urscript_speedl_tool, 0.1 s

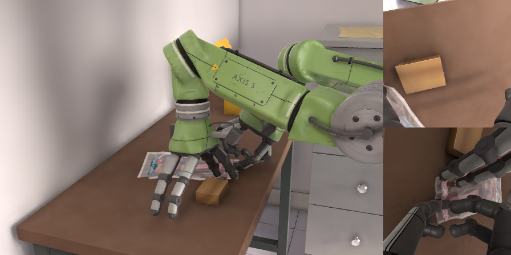R 73 379 781, -54 84 -1, -84 -54 7, 0, tips 0 0 146, 18 11 108, -18 11 109, -18 -11 108. L 0 383 655, 3 99 -14, -55 -10 -83, 126, tips 18 101 127, 18 -102 128, -18 -102 129, -18 100 130. Base. Camera 1175, -1 35 94, 100 3 0

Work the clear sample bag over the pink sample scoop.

speedl(in_tool([0.000, 0.000, 0.000, 0.00, 0.00, 0.00]), a=5) # right
rq_move(255) # right
set_thumb([0.000, 0.000, 0.000]) # right
set_index([0.000, 0.000, 0.000]) # right
set_middle([0.000, 0.000, 0.000]) # right
set_ring([0.000, 0.000, 0.000]) # right
speedl(in_tool([-0.004, 0.039, -0.072, 0.00, 0.00, 0.00]), a=5) # left
rq_move(0) # left
set_thumb([0.000, 0.000, 0.000]) # left
set_index([0.000, 0.000, 0.000]) # left
set_middle([0.000, 0.000, 0.000]) # left
set_ring([0.000, 0.000, 0.000]) # left
set_base([0.000, 0.000, 0.00])
